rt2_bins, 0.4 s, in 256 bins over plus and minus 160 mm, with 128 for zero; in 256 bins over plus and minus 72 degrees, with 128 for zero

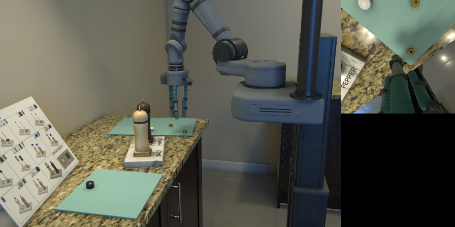R 433 -178 106, 0 1 -100, 5 -100 -1, 40. Base. Camera 35 1196 512, 29 -92 -27, -96 -29 -4

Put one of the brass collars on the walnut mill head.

0 115 101 92 128 128 128 175 128 128 128
